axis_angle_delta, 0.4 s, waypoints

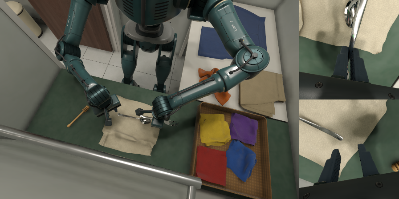R 483 -98 869, 1 1 -100, 64 -76 0, 32. L 481 130 868, 0 1 -100, -100 6 0, 7. Base. Camera 638 89 1530, -36 -2 -93, -17 99 5

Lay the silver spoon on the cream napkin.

right position: 1.8 -8.3 -0.2; rotation: 0.01 0.01 -1.00 27.2; gripper: 3.5
left position: -0.4 -5.3 -0.5; gripper: 0.0
base: 0.0 0.0 0.0
